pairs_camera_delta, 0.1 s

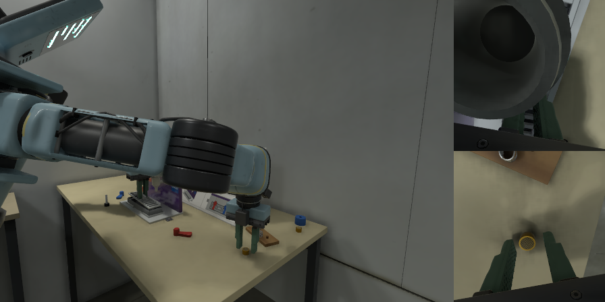R 55 262 664, -2 99 15, 86 9 -49, 34. L -339 177 969, -6 98 18, -73 8 -68, 11. Base. Camera 376, 1 -99 -14

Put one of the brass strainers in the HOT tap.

R: position x=-1 y=+6 z=+1 grip=-19 | L: position x=-1 y=+9 z=+0 rotation rx=+0.0 ry=+0.0 rz=-0.1 grip=-11 | base forward=+0 left=+0 turn_left=+0.0
